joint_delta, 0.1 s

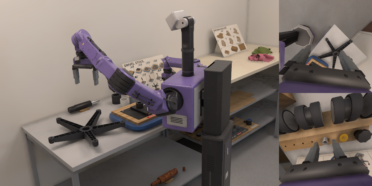R joints 81 67 92 40 61 100 142, 488 -682 762, 0 0 -100, 34 94 0, 44. L joints 160 52 49 87 4 -145 4, 440 344 1134, 0 0 -100, 98 17 0, 94. Torso joints 613. Base. Camera -543 1492 1600, 48 -81 -34, -87 -49 -6

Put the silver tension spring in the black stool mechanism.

R482485503474515481497500 L501500500500500500500500 B500500500
